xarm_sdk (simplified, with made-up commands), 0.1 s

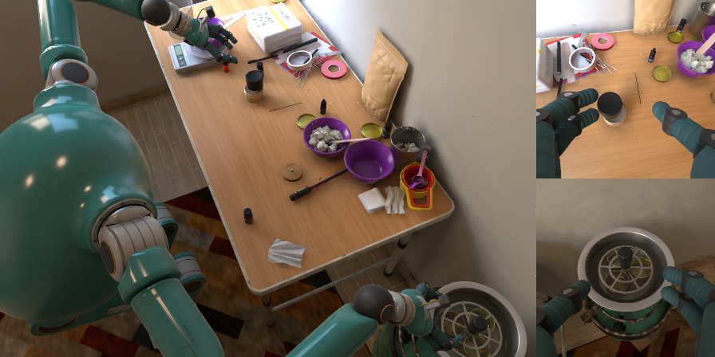R 569 -627 100, 67 -33 -66, -42 -91 3, 74, tips 0 -46 146, 12 46 146, -12 45 147. L 542 239 221, 68 -29 -67, -38 -92 0, 55, tips 0 37 145, 12 -36 146, -12 -36 146. Base. Camera 163 -665 1030, 25 49 -84, 85 -52 -5
right.set_servo_cartesian([568.9, -626.7, 100.4, 177.7, -48.7, -23.2])
right.set_gripper_position(501)
right.move_thumb(0.0, -45.9, 145.9)
right.move_index(11.5, 45.8, 146.4)
right.move_middle(-11.5, 45.4, 146.7)
left.set_servo_cartesian([542.2, 239.0, 220.7, 179.6, -47.7, -22.3])
left.set_gripper_position(373)
left.move_thumb(0.0, 36.8, 145.2)
left.move_index(11.5, -35.9, 146.5)
left.move_middle(-11.5, -35.5, 146.5)
base.move(0.0, 0.0, 0.0)

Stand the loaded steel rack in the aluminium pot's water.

finish()
